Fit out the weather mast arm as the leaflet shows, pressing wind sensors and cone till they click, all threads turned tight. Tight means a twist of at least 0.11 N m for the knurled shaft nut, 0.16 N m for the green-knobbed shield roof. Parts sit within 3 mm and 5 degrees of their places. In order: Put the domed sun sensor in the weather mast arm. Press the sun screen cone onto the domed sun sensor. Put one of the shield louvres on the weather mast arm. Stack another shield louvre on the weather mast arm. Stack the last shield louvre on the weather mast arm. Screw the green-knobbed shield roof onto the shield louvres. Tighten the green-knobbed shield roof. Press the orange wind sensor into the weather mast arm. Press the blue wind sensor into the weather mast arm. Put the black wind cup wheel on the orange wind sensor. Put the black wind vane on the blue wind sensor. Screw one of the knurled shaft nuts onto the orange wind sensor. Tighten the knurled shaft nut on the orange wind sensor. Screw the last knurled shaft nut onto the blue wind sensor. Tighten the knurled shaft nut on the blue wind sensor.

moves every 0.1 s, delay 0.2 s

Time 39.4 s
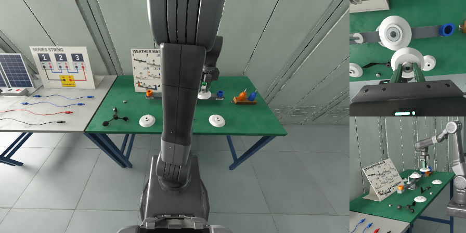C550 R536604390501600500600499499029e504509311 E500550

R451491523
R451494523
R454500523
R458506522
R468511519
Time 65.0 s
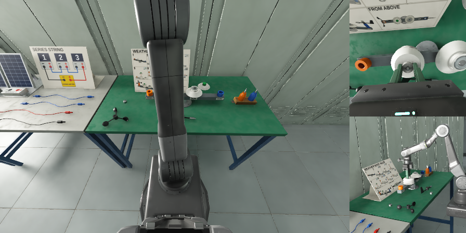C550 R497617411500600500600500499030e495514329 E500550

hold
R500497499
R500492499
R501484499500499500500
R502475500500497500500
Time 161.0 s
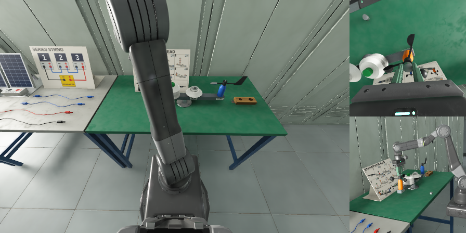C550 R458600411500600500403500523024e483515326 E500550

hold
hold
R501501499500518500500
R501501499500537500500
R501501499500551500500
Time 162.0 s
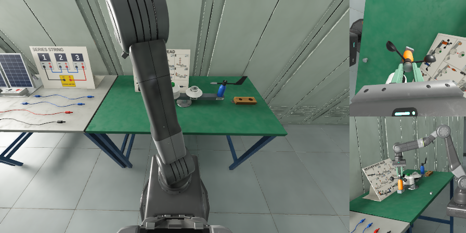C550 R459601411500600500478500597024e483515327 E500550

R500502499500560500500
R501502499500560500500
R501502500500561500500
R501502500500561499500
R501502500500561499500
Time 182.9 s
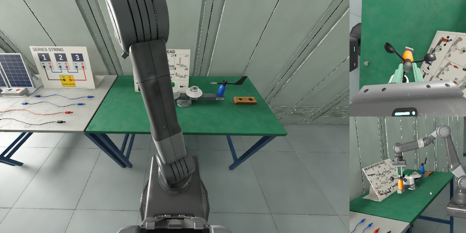C550 R459602411500600500496500600024e483515326 E500550

R500500499500560500500
R500500499500560500500
R501500499500560500500
R501500499500560500500
R501500499500560500500
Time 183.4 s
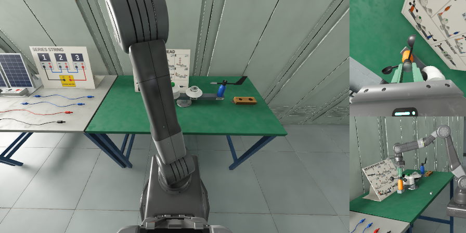C550 R458602411500600500581500558024e483515327 E500550

R501500499500560500500
R501500499500560500500
R501500499500560500500
R501500499500560500500
R501500499500560500500
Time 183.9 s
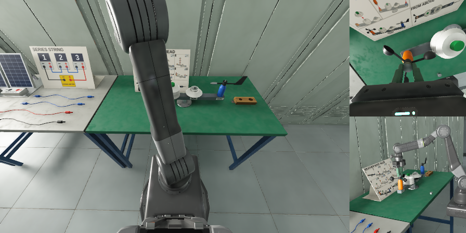C550 R458602411500600500588500453024e483515327 E500550

R501500499500560500500
R501500499500558500500
R501500499500555500500
R501500499500550500500
R501500499500540500500
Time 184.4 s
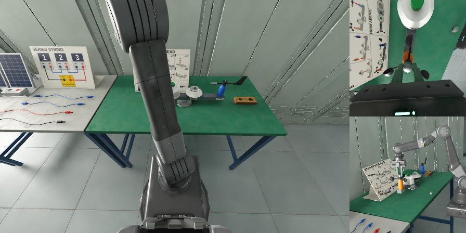C550 R459602411500600500493500400025e483515327 E500550

R500500499500527500500
R500500499500513500500
hold
R501500499500501500500
hold
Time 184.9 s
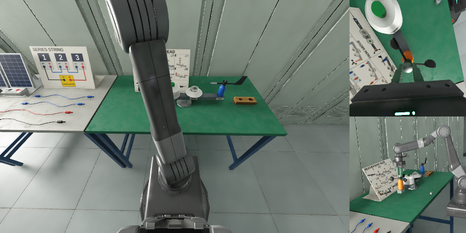C550 R458602411500600500462500408024e483515327 E500550

R500500499500506500500
R500500499500519500500
R501499499500529500500
R501499499500531500500
R501499499500525500500
R500499499500513500500
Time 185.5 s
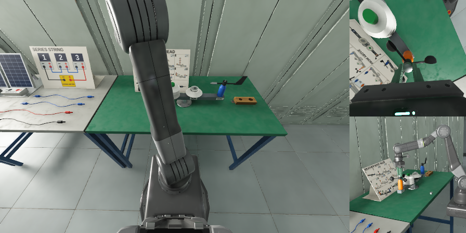C550 R458602411500600500437500422024e483515327 E500550

hold
R500499500500501500500
hold
R501499500500501500526
hold
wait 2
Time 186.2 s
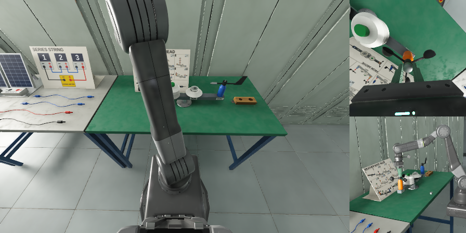C550 R458602411500600499425500434024e483515327 E500550

hold
R500500499
R500498499
R500493499
R501486498501498500500
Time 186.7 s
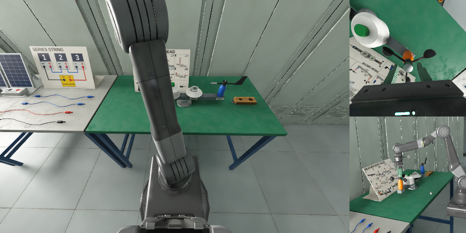C550 R458602411500600500424500435050e483515327 E500550

R502479496501494500500
R505477491500490500500
R511484483500485500500
R517494474500479500500
R523506465500473500500
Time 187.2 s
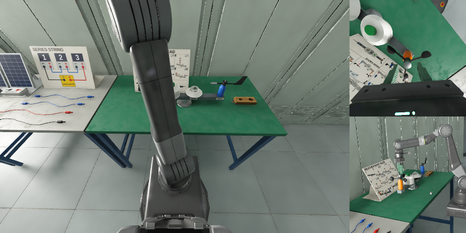C550 R461593408500600500435500424050e486513321 E500550

R526516460500469500500
R526523459499467500500
R526526460499466500500
R525529461500466500500
R525530461500466500500
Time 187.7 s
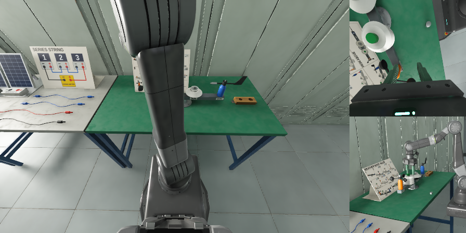C550 R473602388500600500485500401050e494508306 E500550

R524532462500466500500
R523534464500466500500
R522536465500466500500
R521536467499467500500
R519536470500468500500
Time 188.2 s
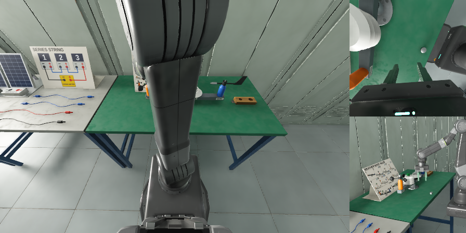C550 R487622367500600500552501415050e499507295 E500550

R516535475500471500500
R512530481500476499500
R508524488500482499500
R504517494500488500500
R502510498500494500500
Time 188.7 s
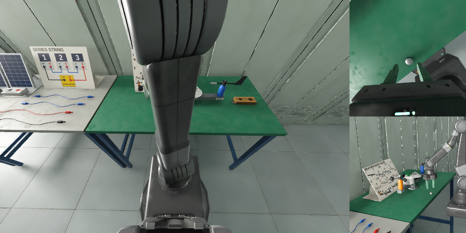C550 R493637357500600500583500444050e498507299 E500550

R500504499500498500500
hold
hold
hold
hold
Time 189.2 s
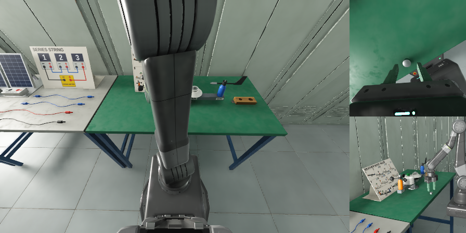C550 R494640356500600500586500448050e497507301 E500550

hold
R500500501
hold
hold
R500500500
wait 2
R499503500
R499506501
R499511501
R500515500
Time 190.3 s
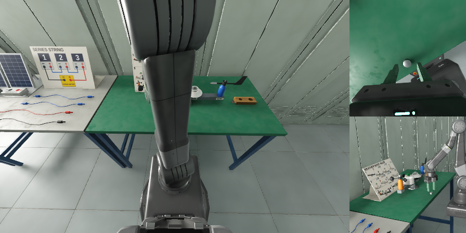C550 R493641357500600500586500448050e497508303 E500550

R500514500
R500509500
R500504500
hold
R500500500
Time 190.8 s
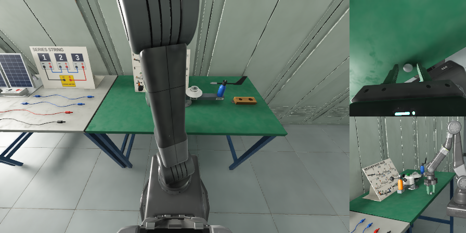C550 R493647357500600500586500448050e494509310 E500550

hold
R500500500500500500460
R500500500500500500460
R500500500500500500460
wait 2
R500499500500500500469
hold
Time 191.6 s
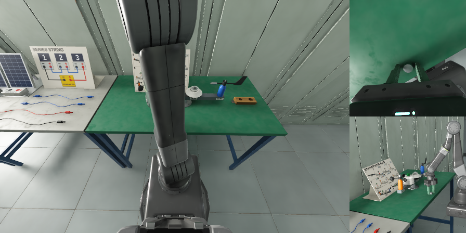C550 R493647357500600500586500448025e494509310 E500550

hold
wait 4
R500495499
R502490500500498500500
R508484504500492500500
R515479509500485500500
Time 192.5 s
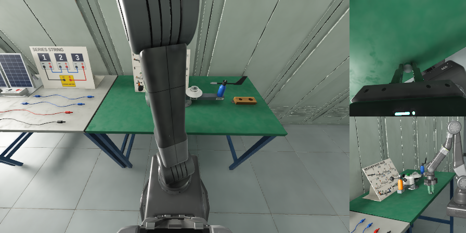C550 R494644357500600500587500451024e495508307 E500550

R524475515500477500500
R532473520500471500500
R537472522500468499500
R539472523500467499500
R539473524500466499500
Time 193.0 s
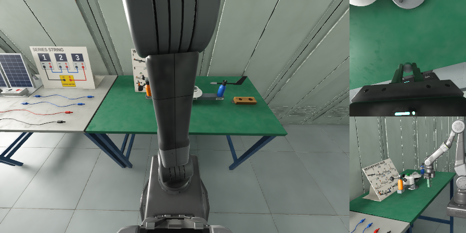C550 R507632365499600500600501490024e500507301 E500550

R539474525500466499500
R540474525500466499500
R541474525500466499500
R540475525500466499500
R540476525500466500500
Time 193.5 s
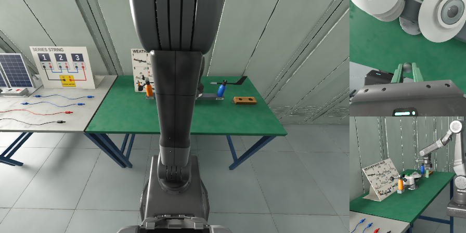C550 R528618378500600500586500551024e503508306 E500550

R540477525500466500500
R541477525500466499500
R541477525501466499500
R541478525501466500500
R541480525500466500500
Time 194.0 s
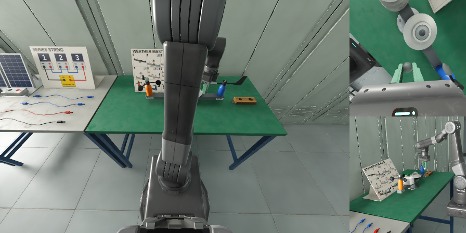C550 R549605392500600500540500592024e509510317 E500550

R541481525500466499500
R540484524501468500500
R538487523501471500500
R532494519500475500500
R524500514500480499500
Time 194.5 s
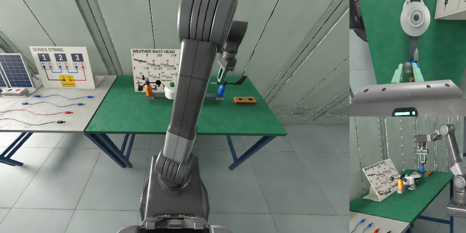C550 R571596405499600500482500598024e520517331 E500550

R514504508501487499500
R506505503501492500500
R501503500
hold
R498499499500500499500
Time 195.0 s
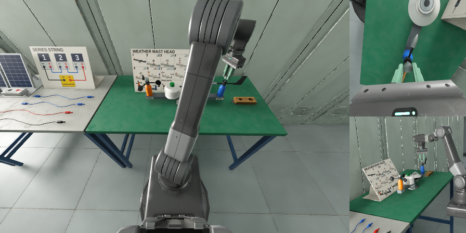C550 R579598410499600500460500592024e524520337 E500550

hold
R499499499
hold
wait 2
R498498498
hold
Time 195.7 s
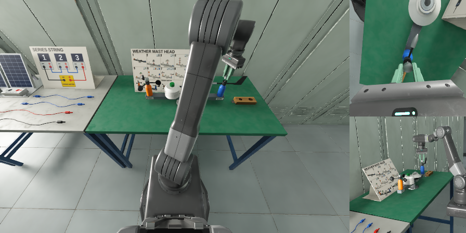C550 R578598410500600500460500592024e524520337 E500550

R499499498
hold
hold
R499503499
R499506499
R499507499
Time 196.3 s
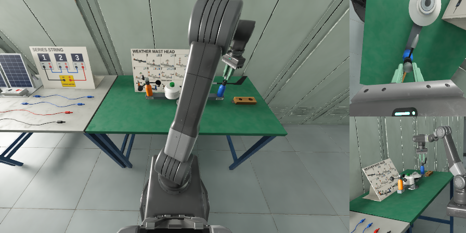C550 R578599409500600500460500592024e524520337 E500550

R499506499
R499505499
R499505499
hold
hold
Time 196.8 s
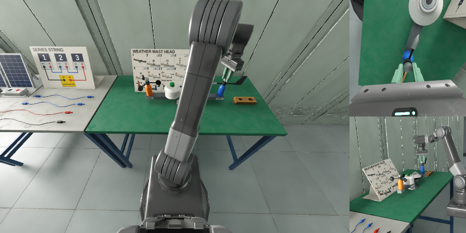C550 R578602409500600500460500592024e524521338 E500550

R500501499500518500500
R500501499500538500500
R500501499500551500500
R500501499500557500500
R500501499500560500500
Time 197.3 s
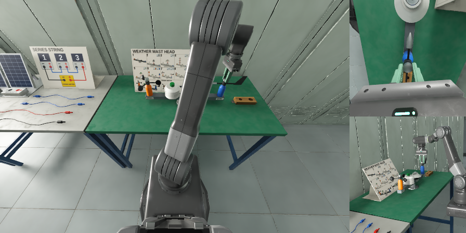C550 R578602409500600500505500600024e524521338 E500550

R500501499500561500500
R499501499500561500500
R499501499499560500500
R499501499499560500500
R499501499500561500500
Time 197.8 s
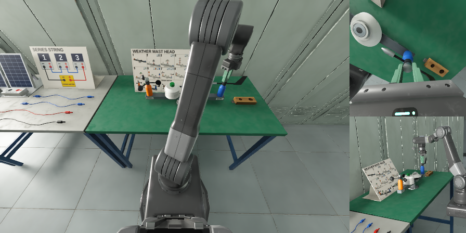C550 R578602409500600500595500531024e524520337 E500550

R500501499500561500500
R500501499500561500500
R499501499500561500500
R499501499500560500500
R499501499500560500500
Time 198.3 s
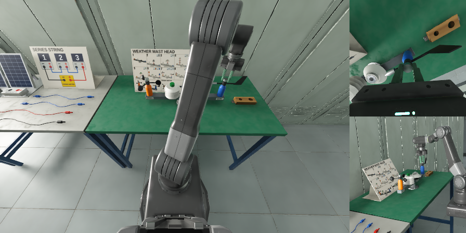C550 R578602409500600500570500429024e524520337 E500550

R499501499500561500500
R499501499500561500500
R499501499500561500500
R499501499500561500500
R499501499500560500500
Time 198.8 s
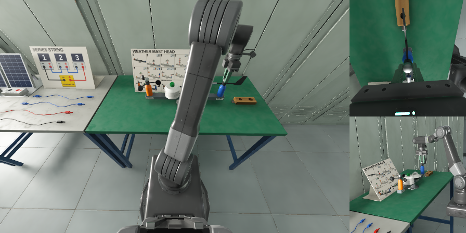C550 R578602409500600500479500402024e524520337 E500550

R499501499500557500500
R499502499500552500500
R499501499500542500500
R499501499500531500500
R499501499500518500500
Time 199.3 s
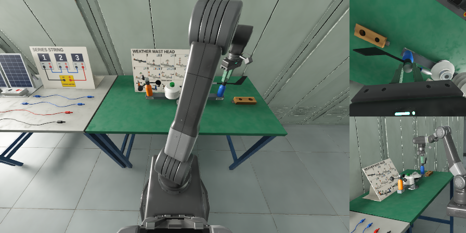C550 R578602409500600500406500467024e524520337 E500550

hold
hold
hold
R499499499
hold
hold
hold
R499499499500500500513
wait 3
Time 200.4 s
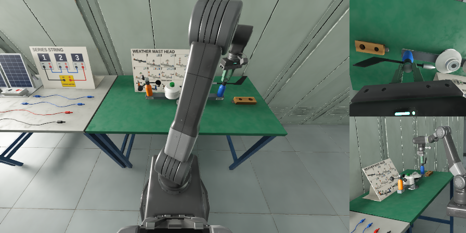C550 R578602409500600500403500476024e524520337 E500550

hold
hold
R499500499500493500500
R499501499500476500500
R500501499500460500500
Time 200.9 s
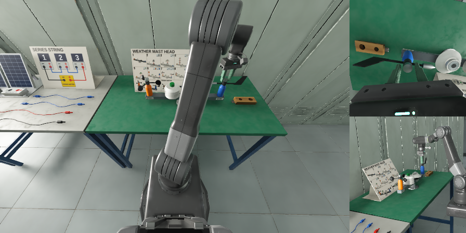C550 R578602409500600500404500473037e524520337 E500550

R500500499500448500500
R499499499500442500500
R499498499500440500500
R499498499500440501500
R499498499500440501500
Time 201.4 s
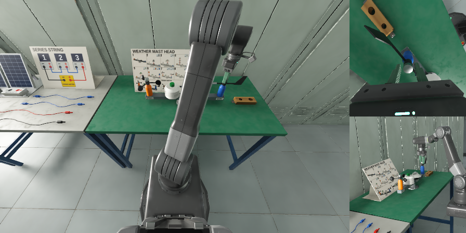C550 R578602409500600500464500407037e524521338 E500550

R499499499501440500500
R499499499501440500500
R499499498500440500500
R499499499500440500500
R499498499500440500500
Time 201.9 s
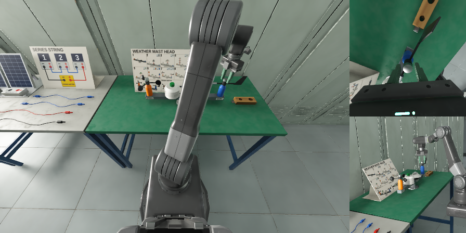C550 R578602409500600500575500434037e524521338 E500550

R499498499500441500500
R499499499500441500500
R499499499501440500500
R499499499501440500500
R500498498500440500500
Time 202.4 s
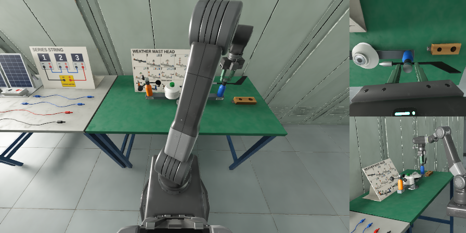C550 R578602410500600500596500527037e524521338 E500550

R500499499500440499500
R499499499501440500500
R498498499501441500500
R499498499500445500500
R499499499500451500500
